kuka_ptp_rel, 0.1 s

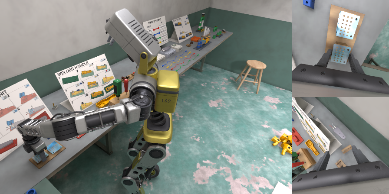R joints 96 93 -66 76 -76 96 -40, 381 -569 334, 45 24 -86, 47 -88 0, 70. L joints 94 37 -124 66 -73 63 -93, 542 295 36, 0 0 -100, -88 47 0, 55. Torso joints 433. Base. Camera -3 846 883, 4 -80 -59, -99 -9 6

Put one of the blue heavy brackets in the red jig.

L: GRIP(49.9)
